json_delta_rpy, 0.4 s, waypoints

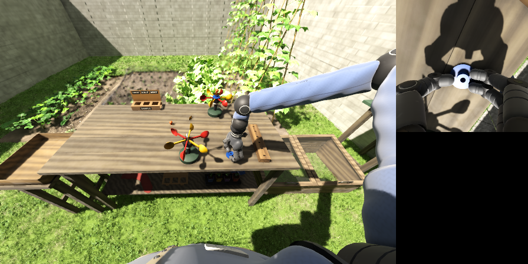R 624 -236 827, 0 0 -100, -93 -36 0, 28, tips 0 -27 158, 15 24 159, -15 24 159. Base. Camera 138 -10 1508, 72 -3 -70, -5 -100 0

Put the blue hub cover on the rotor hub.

{"arm": {"position": {"x": 0.2, "y": 0.2, "z": -2.6}, "rotation": {"roll": 0.0, "pitch": -0.1, "yaw": 0.0}, "grip": 0.15, "thumb": {"thumb_x": 0.0, "thumb_y": 5.2, "thumb_z": 0.8}, "index": {"index_x": 0.0, "index_y": -4.1, "index_z": 0.8}, "middle": {"middle_x": 0.0, "middle_y": -4.1, "middle_z": 0.8}}, "base": {"forward": 0.0, "left": 0.1, "turn_left": 0.0}}
